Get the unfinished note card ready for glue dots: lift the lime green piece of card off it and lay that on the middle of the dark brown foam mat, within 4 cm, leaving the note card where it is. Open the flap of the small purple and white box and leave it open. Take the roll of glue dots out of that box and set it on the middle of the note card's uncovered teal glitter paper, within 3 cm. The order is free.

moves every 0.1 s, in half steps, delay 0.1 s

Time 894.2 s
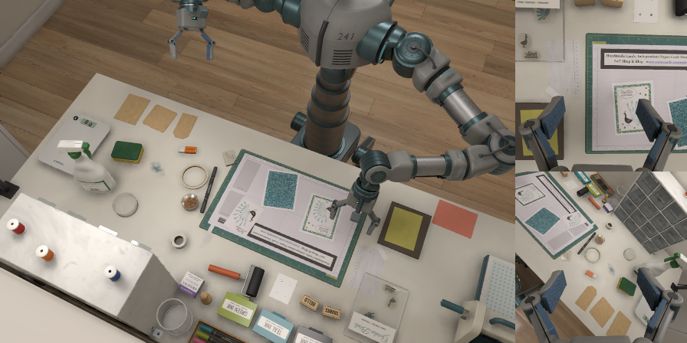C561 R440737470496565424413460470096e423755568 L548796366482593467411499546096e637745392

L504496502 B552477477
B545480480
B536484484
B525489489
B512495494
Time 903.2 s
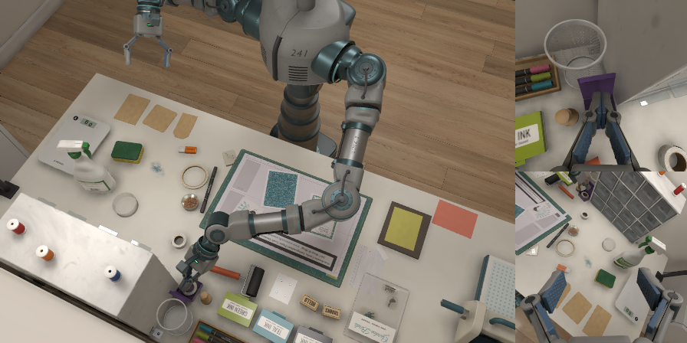C561 R416737466491565425412460476096e405754565 L441810332448572453430495571002e550760369

L514502509508532506500
L515502511508532506507
L516502510508532506500
L516504510509532508505
L515502508509532508500
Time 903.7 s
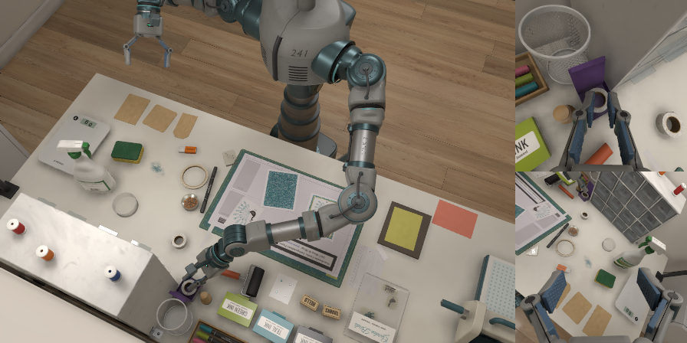C561 R416737466491565425412460476096e405754565 L445812335434571477454486588020e558760368

L514502507507528505500
L509502508505522503500
L507500507504516504500
hold
L504496502
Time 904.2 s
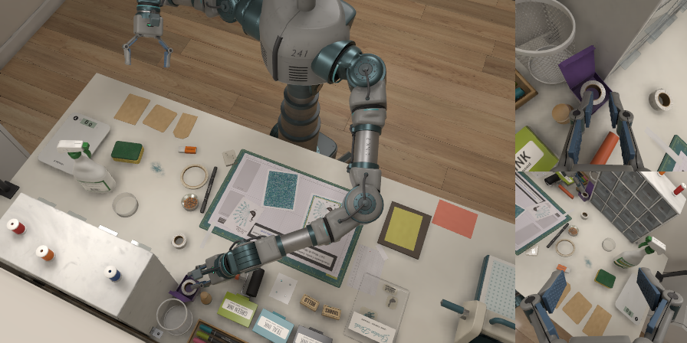C561 R416737466490565425412460476096e405754565 L447813336428569495474479594023e560761368

hold
hold
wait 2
L487504503503496500500
L473510503507490502500e464502505
L470514502508486503500
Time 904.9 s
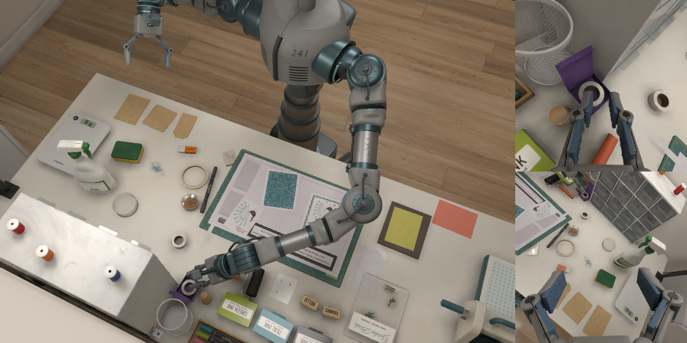C561 R416737466490565425412460477096e405754565 L444815337428569494471477593023e557762369

L476512500508482503500
L487510501507484502500
L494506500505486503500
L502504493503486503500
L506500489501486501500
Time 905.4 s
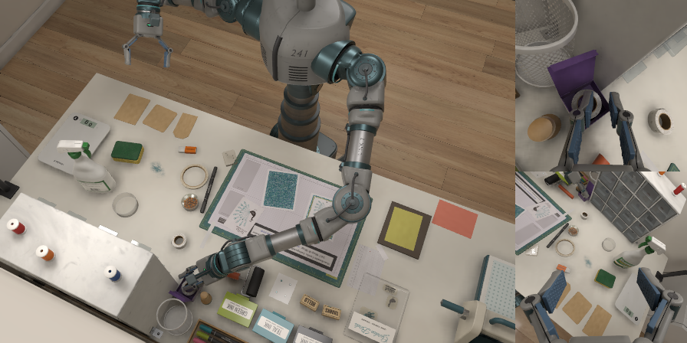C561 R416737466490565425412460476096e405754565 L440818336427568488458471586023e553763370

L509496486499492499500
L509498489495498497500
L509500495485508492500
L508502503477516489500
L505502506481520493500
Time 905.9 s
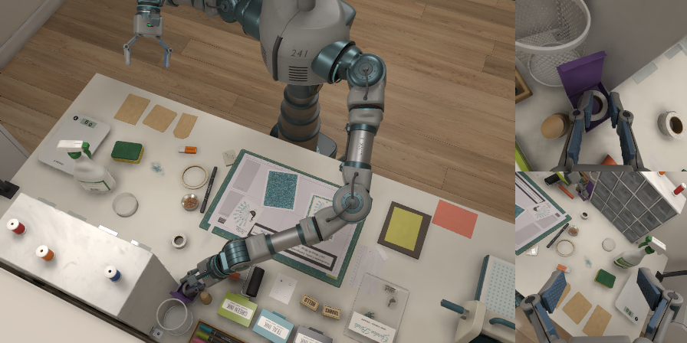C561 R416737466490565425412460476096e405754565 L441819334430570483459482589023e554761369

L501502504490518498494
L501502501496518498500
L501504501499516499500
L501502501500510500500
L501498504501506501495
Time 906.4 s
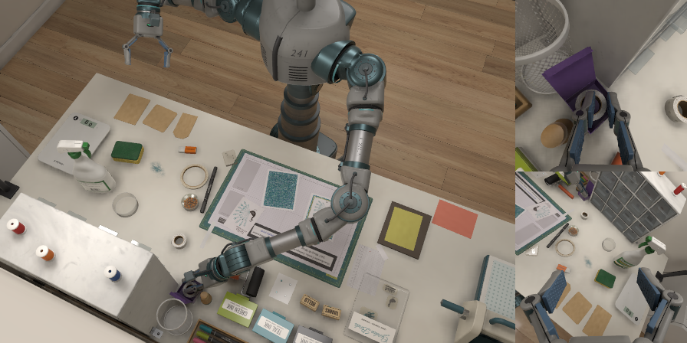C561 R416737466490565425412460476096e405754565 L441820334429570490473486595017e552762370

L500498506
L501496504
hold
hold
L501496501
L501496501500500500496
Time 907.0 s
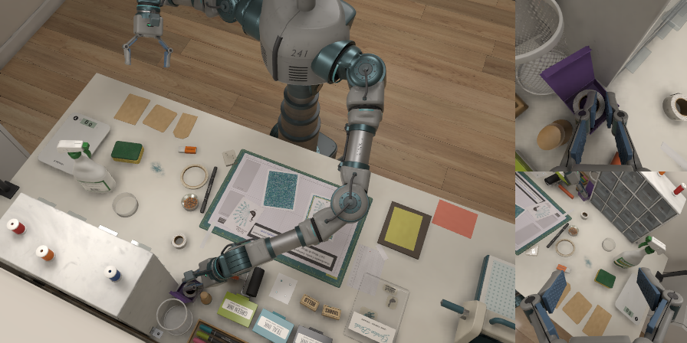C561 R416737466490565425412460476096e405754565 L441820335429570491474486596012e552763370

hold
hold
hold
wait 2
L503490500
L503476500
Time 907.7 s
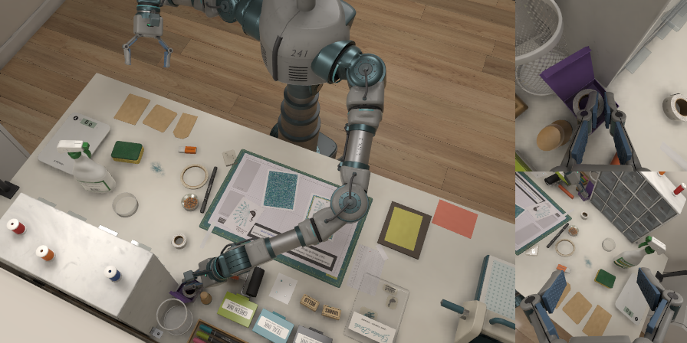C561 R416737466491565425412460476096e405754565 L441820335429570491474486596008e552762370

L504464504
L505460509500500500497
L511464512
L512468516
L512478516
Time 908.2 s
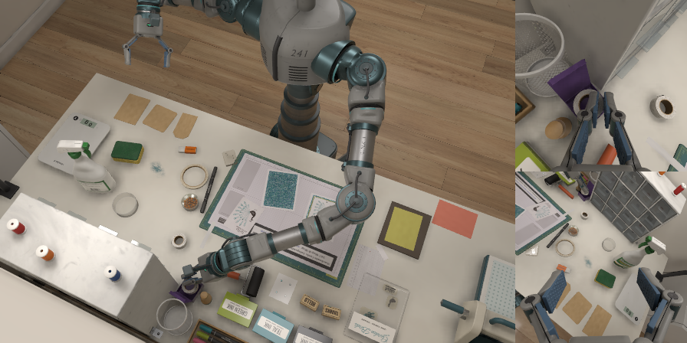C561 R416737466491565425412460476096e405754565 L442811337429570491474486595007e556758368

hold
L503496503
hold
hold
L517484517500502500500
L533472535
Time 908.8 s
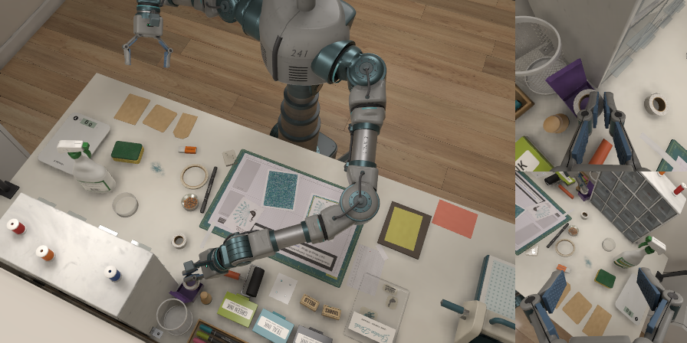C561 R415737466491565425412460476096e405754565 L443810339429570491474486596007e559757367

L551464551500506500500e557476489
L561464566500514500500e568476493
L566472572500524500500e571484499
L565480573500532500500
L561492569500536500500
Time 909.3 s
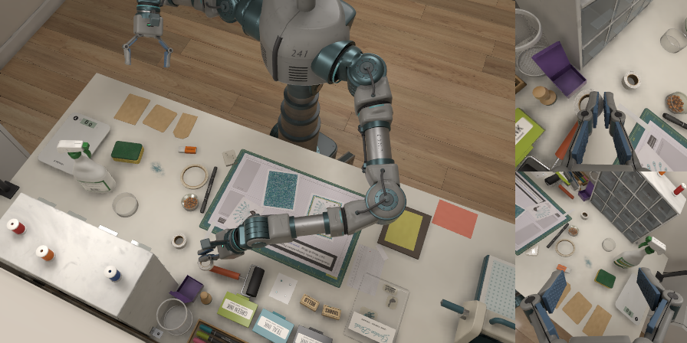C561 R416737466491565425412460476096e405754565 L457802354429570499486487598007e577752366

L556498563501538501500
L554500561503538500500
L554500559501538499500
L554500559500540500500
L554502561500540500500
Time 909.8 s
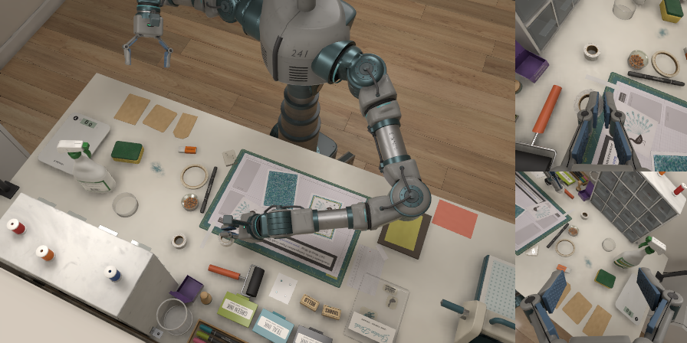C561 R416737466491565425412460476096e405754565 L472802371433570523520486597007e589752368

L553500560500538500500
L554500559500538500500
L556500560501540499500e521496506
L554502561501540499500
L553500560500538500500
